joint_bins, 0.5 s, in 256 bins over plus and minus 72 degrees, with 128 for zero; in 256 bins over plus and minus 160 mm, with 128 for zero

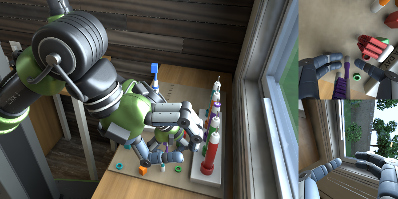R joints 10 -11 141 -1 -105 -3, 501 -299 341, 89 -15 -43, 43 -3 90, 29, tips 0 -24 129, 12 23 131, -12 23 131. L joints -39 9 74 -34 -57 -122, 485 -39 14, 0 0 -100, 99 13 0, 26, tips 0 22 129, 12 -20 130, -12 -21 131. Torso joints 763. Base. Camera 446 -545 623, -4 80 -60, 100 5 1

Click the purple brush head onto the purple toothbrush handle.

128 128 128 128 128 128 60 128 128 128 128 128 128 128 128 128 128 128 128 128 128 128 19 128 122 128 128 133 128 128 134 128 128 128 128 128
